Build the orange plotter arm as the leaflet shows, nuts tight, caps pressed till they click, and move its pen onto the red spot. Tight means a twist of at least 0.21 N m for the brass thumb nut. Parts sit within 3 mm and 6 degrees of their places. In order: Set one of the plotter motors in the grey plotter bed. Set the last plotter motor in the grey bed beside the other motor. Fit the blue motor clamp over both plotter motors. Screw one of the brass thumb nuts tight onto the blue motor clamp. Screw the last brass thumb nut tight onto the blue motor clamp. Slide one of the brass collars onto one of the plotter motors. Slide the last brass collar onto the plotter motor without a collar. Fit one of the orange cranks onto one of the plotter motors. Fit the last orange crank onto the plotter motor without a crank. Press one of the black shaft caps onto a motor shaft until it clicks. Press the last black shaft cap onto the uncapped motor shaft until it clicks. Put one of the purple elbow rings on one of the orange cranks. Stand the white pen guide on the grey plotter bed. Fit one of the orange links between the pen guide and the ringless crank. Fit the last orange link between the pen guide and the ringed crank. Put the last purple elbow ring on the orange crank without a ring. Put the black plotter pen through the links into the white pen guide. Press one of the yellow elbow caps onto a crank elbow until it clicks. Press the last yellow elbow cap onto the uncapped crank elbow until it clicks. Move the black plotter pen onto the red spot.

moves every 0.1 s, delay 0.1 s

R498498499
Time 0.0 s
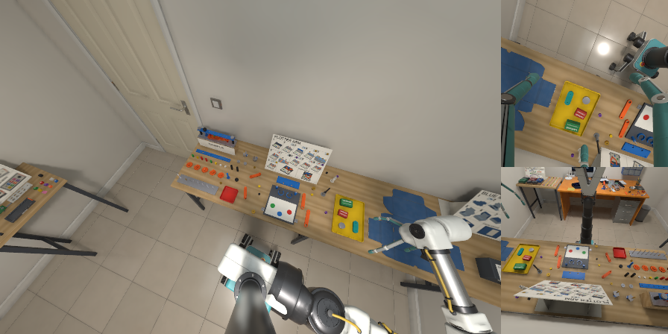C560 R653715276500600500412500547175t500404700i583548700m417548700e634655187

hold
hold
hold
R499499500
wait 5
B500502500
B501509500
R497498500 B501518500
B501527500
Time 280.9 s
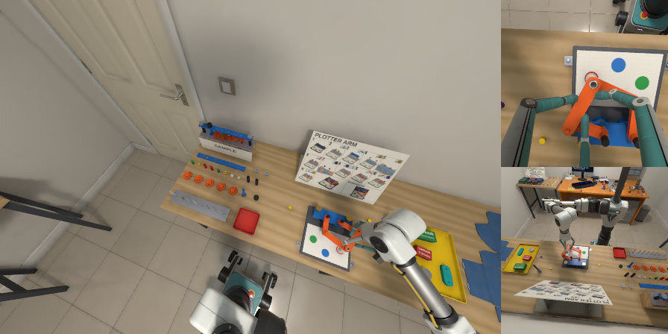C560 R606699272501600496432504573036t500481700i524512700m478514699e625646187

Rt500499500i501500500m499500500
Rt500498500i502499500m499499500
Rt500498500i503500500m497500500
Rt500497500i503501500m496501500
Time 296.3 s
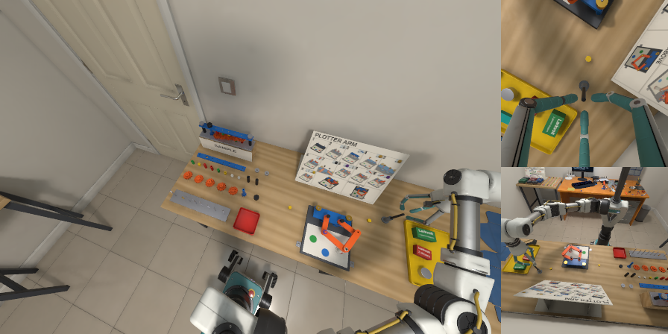C560 R667684299500600500531500595029t500479700i518510699m482510700e619637223

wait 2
R499505499t500502499m501499499
R500512499499499499500t500506498i495497499m507496498
R500519498t500503500i499499500m502499500
R500522499t500501500i498499500m502499500
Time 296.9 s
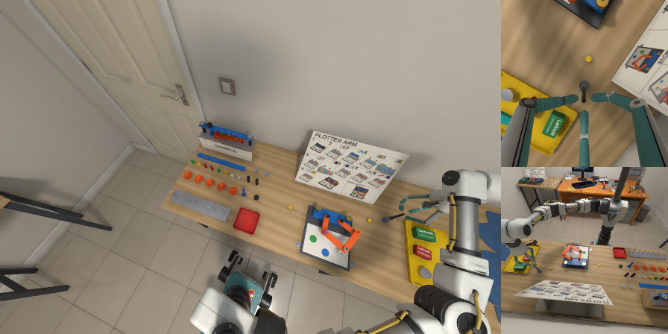C560 R667686299500600500531500595025t500482699i517510699m484509699e619638223

R499520499500500500500t500506499i492496498m507496498
R498516499t500501500i498500500m502499500
R498509499t500499501i501501501m498501501
hold
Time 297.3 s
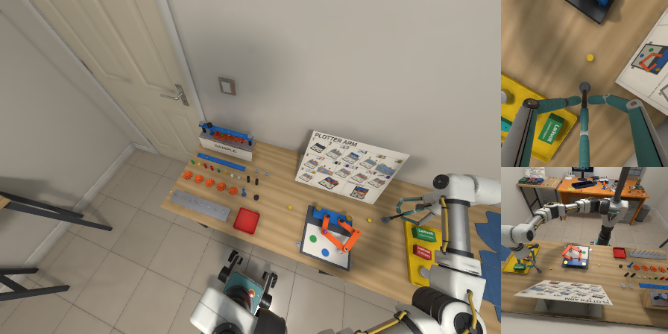C560 R668693299500600499530501595012t500487698i511506698m490505698e620641222

hold
Rt500499500
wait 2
Rt500505500i496497500m504498500
hold
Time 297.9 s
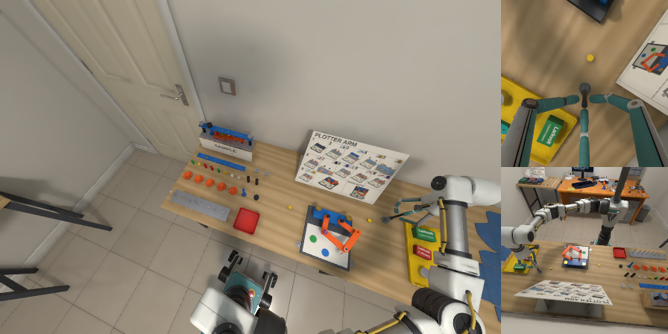C560 R668694299500600499531501595021t500483700i514509700m486508699e620642221

Rt500505500i496497500m504498500
Rt500505500i495498500m504498500
Rt500505500i495498500m504498500
Rt500501500i499500500m504497500
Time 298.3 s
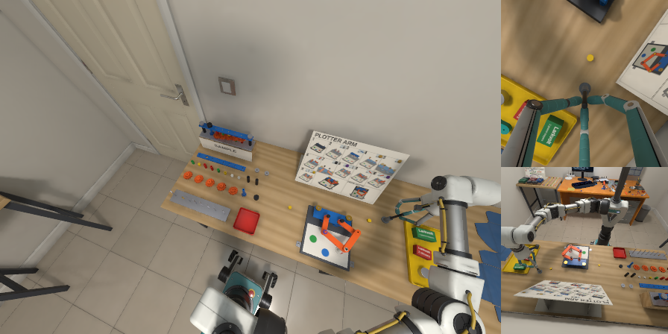C560 R668694299500600499531501595009t500490700i510506700m491505700e620642221

Rm504497500
Rt500504499i495496498m503498499
Rt500511496i488492495m508496496
Rt500513496i485491494m511494495
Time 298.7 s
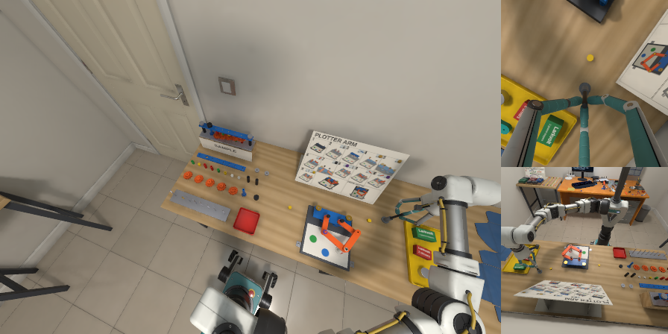C560 R668694299500600499531501595007t500490700i509506700m493504700e620642221

Rm511494495
Rt500510496i486490494
R498496499
R498486499
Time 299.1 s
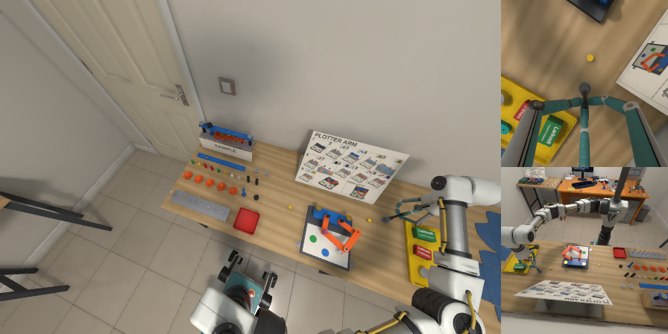C560 R668694299500600499531501595005t500492699i509507700m494504699e620642221

R497473499
R493459497e494481507
R485450492
R466452483e502477475
